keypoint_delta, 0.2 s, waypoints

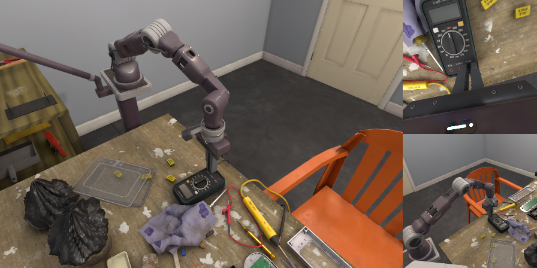R 33 625 534, 1 100 1, -56 0 83, 8. Camera 683, 0 67 75, 100 0 0

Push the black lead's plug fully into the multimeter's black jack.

R500501500496499507504499494
